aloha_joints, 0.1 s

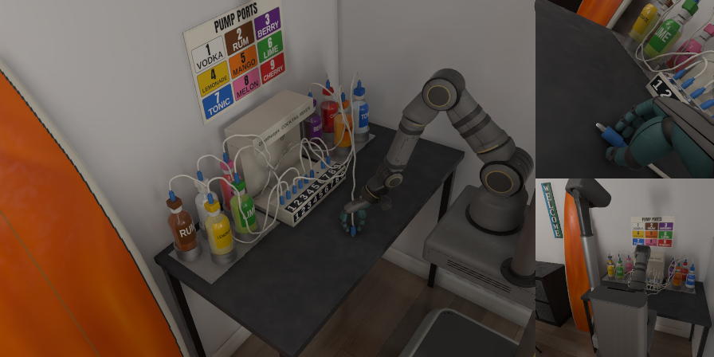R joints -1 37 9 128 -48 -24 29, 421 145 13, -9 15 -98, 85 52 0, 23, tips 13 21 105, 20 57 105, 6 58 105. Torso joints 577. Base. Camera -150 1048 1072, 56 -55 -62, -75 -65 -11
[-0.015, 0.654, 0.152, 2.230, -0.843, -0.411, 0.503, 0.29, 0.013, 0.021, 0.105, 0.020, 0.057, 0.105, 0.006, 0.058, 0.105, 0.577, 0.000, 0.000, 0.000]

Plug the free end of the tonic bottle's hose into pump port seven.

[-0.015, 0.656, 0.152, 2.230, -0.843, -0.410, 0.503, 0.25, 0.013, 0.024, 0.105, 0.020, 0.054, 0.105, 0.005, 0.056, 0.106, 0.577, 0.000, 0.000, 0.000]
